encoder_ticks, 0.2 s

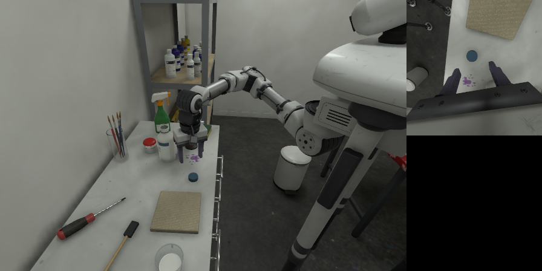R joints 13 105 -81 116 -73 91 -60, 529 313 982, 1 0 -100, 26 96 0, 65. Torso joints 609. Camera 55 643 1463, 64 -53 -56, -63 -78 1
2195,3244,1125,3370,1216,3084,1365,65,609

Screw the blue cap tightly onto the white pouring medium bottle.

2199,3233,1108,3382,1196,3070,1368,65,609
